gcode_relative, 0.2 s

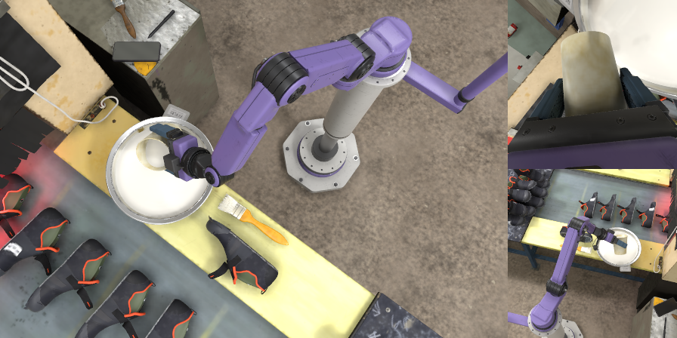R 515 -293 178, 8 -84 -54, 54 49 -68, 83. Camera 598 60 1108, -18 -14 -97, -60 80 -1

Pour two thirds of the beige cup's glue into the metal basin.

G91 G1 X-0.5 Y0.4 Z0.5 A0.1 B0.4 C0.3 S76.4
